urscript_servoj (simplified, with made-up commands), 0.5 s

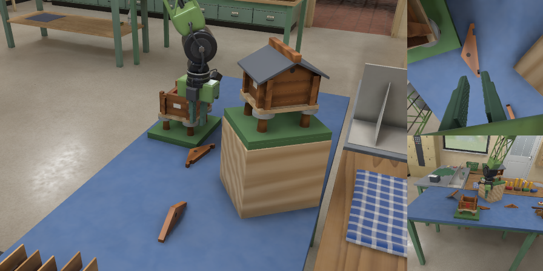R joints -4 51 104 0 25 124, 856 57 120, 0 0 -100, 87 -50 0, 21. Torso joints 782. Base. Camera 808 -998 676, 5 87 -49, 100 -5 2
servoj([-0.0726, 0.8907, 1.8233, -0.0078, 0.4278, 2.1709])
rq_move(203)
set_torso([0.782])
set_base([0.000, 0.000, 0.0000])

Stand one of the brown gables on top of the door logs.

servoj([-0.0945, 0.9929, 1.8157, 0.0134, 0.3348, 2.3120])
rq_move(121)
